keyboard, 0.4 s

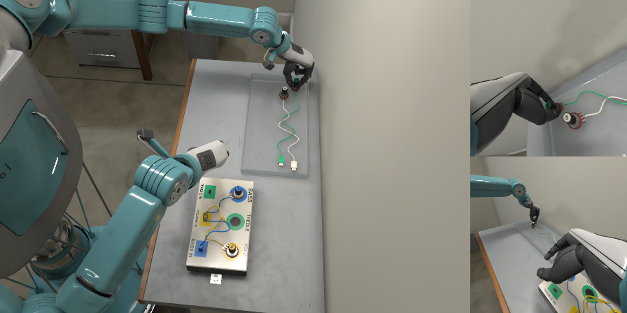R -70 700 482, -21 82 53, 93 0 38, 12, tips 15 27 124, 15 66 126, 6 43 74. L 176 803 807, 1 100 0, -99 1 -15, 3, tips 15 -33 124, 16 -58 125, 6 -44 68. Base. Camera 839, 0 83 56, 100 0 0

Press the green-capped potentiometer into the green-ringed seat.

L> a4 r75 s15 e1 x3 middle 0 0 -4
